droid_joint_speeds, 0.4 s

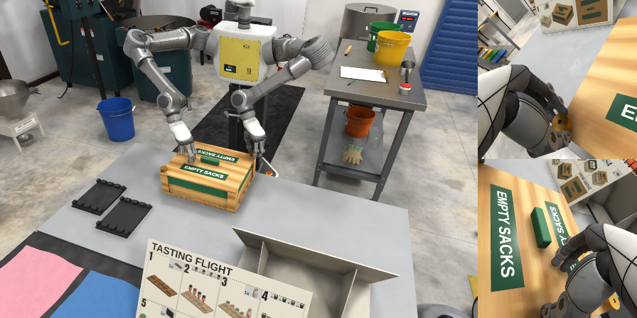R joints 93 45 -105 98 70 -25 38, 732 -24 129, 1 1 -100, 65 76 1, 56, tips 13 15 134, 26 86 135, 7 87 135, -11 43 71. L joints 103 52 -118 124 64 -82 152, 627 233 130, 1 0 -100, -58 -81 -1, 20, tips 16 -32 134, 26 -68 136, 7 -68 135, -11 -47 60. Torso joints 714. Base. Camera 1700 489 918, -77 -23 -60, -30 95 2

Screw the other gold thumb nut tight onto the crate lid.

[0.00, 0.00, 0.00, 0.00, 0.01, 0.00, -0.01, 0.46, 0.000, 0.000, 0.000, 0.000, 0.000, 0.000, 0.000, 0.000, 0.000, 0.000, 0.000, 0.000, -0.02, 0.26, -0.17, 0.16, -0.72, 0.46, -0.70, 0.96, 0.000, -0.007, -0.002, -0.001, 0.001, 0.000, 0.000, 0.004, -0.001, 0.000, 0.000, 0.000, 0.001, 0.000, 0.000, 0.000]
